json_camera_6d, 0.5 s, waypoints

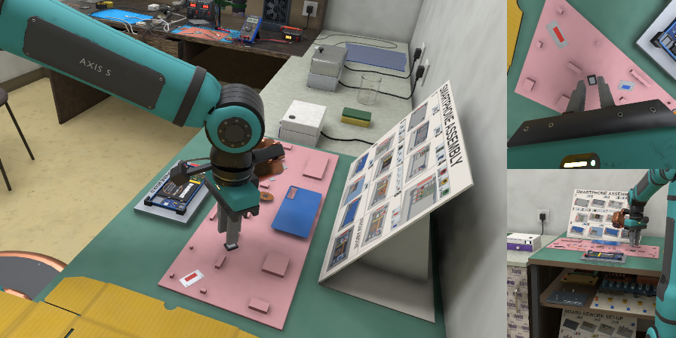R -46 112 688, -9 83 55, -50 -51 70, 23. Camera 523, 9 -83 -55
{"arm": {"position": [-0.046, 0.112, 0.688], "rotation": [-0.861, 0.215, -0.461, -0.501, -0.514, 0.696], "gripper": 0.023}}

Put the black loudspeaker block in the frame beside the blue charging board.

{"arm": {"position": [-0.048, 0.134, 0.703], "rotation": [-0.865, 0.209, -0.456, -0.493, -0.517, 0.700], "gripper": 0.023}}
